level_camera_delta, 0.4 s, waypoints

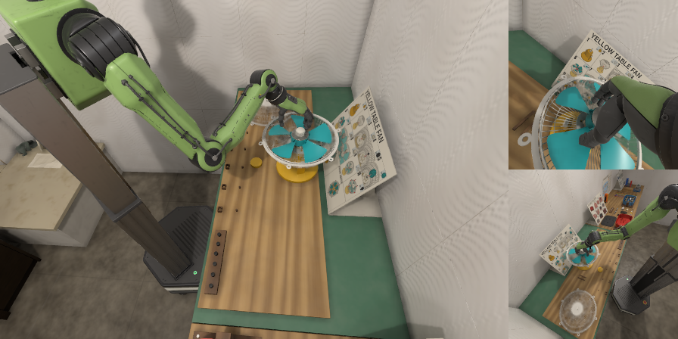R 101 665 718, 0 100 0, 100 0 2, 70, tips 15 4 124, 21 89 125, 4 89 125, -13 90 122. Base. Camera 887, -5 79 61, 100 7 0

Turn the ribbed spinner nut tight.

R493500475500511500499t500500500i500499500m500499500r500499500 B500500500
